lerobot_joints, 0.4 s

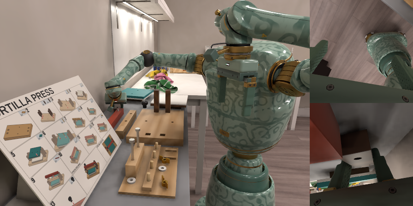R joints 114 46 -124 82 -150 131 101, 515 -467 19, -30 -64 -71, 91 -42 0, 35. L joints 142 59 -104 112 -109 126 -7, 439 285 224, -1 0 -100, -26 -96 0, 110. Torso joints 226. Base. Camera 884 685 397, -45 -85 -29, -88 47 -1
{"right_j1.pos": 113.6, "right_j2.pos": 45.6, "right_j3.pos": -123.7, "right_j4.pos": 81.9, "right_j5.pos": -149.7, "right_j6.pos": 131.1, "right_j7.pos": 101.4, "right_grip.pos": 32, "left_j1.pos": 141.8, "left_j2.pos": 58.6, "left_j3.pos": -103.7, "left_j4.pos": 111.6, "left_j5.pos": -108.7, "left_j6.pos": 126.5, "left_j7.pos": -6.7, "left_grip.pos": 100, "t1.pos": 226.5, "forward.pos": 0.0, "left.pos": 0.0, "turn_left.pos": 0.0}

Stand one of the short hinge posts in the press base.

{"right_j1.pos": 123.8, "right_j2.pos": 45.9, "right_j3.pos": -127.7, "right_j4.pos": 86.9, "right_j5.pos": -147.8, "right_j6.pos": 134.6, "right_j7.pos": 90.0, "right_grip.pos": 0, "left_j1.pos": 141.8, "left_j2.pos": 58.6, "left_j3.pos": -103.7, "left_j4.pos": 111.6, "left_j5.pos": -108.7, "left_j6.pos": 126.5, "left_j7.pos": -6.8, "left_grip.pos": 100, "t1.pos": 226.5, "forward.pos": 0.1, "left.pos": -0.1, "turn_left.pos": 0.0}
